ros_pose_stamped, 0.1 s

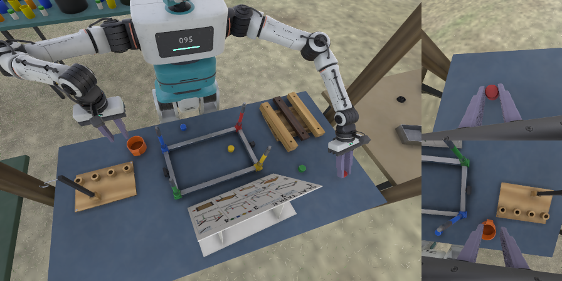R 373 -300 248, 0 0 -100, 4 -100 0, 38. L 655 565 58, 61 10 -78, 16 -99 0, 29. Base. Camera 806 -91 854, -48 15 -86, 25 97 3
right_pose: {position: {x: 0.3727, y: -0.2998, z: 0.2479}, orientation: {x: 1.000, y: 0.021, z: -0.001, w: 0.001}}
right_gripper: {position: 0.0383}
left_pose: {position: {x: 0.6550, y: 0.5655, z: 0.0580}, orientation: {x: -0.942, y: -0.076, z: -0.327, w: 0.028}}
left_gripper: {position: 0.0289}
base: {forward: 0.0000, left: 0.0000, turn_left: 0.000}

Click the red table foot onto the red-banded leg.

right_pose: {position: {x: 0.3728, y: -0.2997, z: 0.2476}, orientation: {x: 1.000, y: 0.021, z: -0.001, w: 0.001}}
left_pose: {position: {x: 0.6371, y: 0.5285, z: 0.0771}, orientation: {x: -0.945, y: 0.001, z: -0.327, w: -0.003}}
left_gripper: {position: 0.0190}
base: {forward: -0.0001, left: 0.0000, turn_left: 0.000}
